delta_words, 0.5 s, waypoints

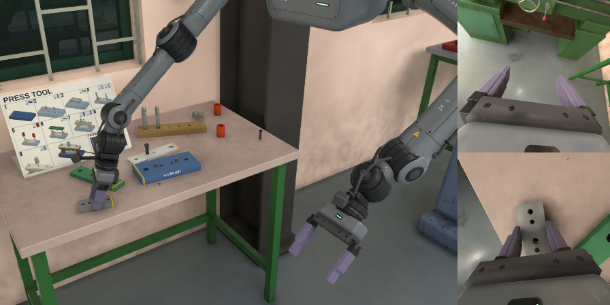R -407 833 1199, -31 94 -13, -36 1 93, 50. L 181 660 733, -60 67 -44, -60 0 80, 94. Base. Camera 854, 1 48 88, 100 -1 0

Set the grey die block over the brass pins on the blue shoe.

R right 2 up 18 away 2 cw 2 close 13 L right 0
